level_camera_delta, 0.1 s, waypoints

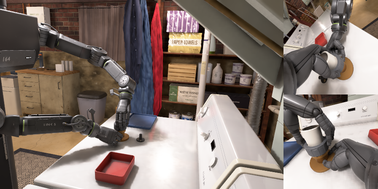R -100 411 837, 35 63 70, 90 -2 -43, 11, tips 19 22 103, 17 55 103, 5 36 61, -8 34 54, -18 33 49. L -87 356 862, 1 100 1, 11 -2 99, 53, tips 14 -7 105, 18 -73 105, 4 -72 105, -11 -64 102, -23 -67 92. Base. Camera 424, 1 23 97, 100 -3 0

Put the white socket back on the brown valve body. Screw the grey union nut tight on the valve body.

R500516500498500503506t494496501i497505502m500500500r500500499l500500500 L500502500498553501486t500501500i500501500m500500499r500499500l500500500 B500500500
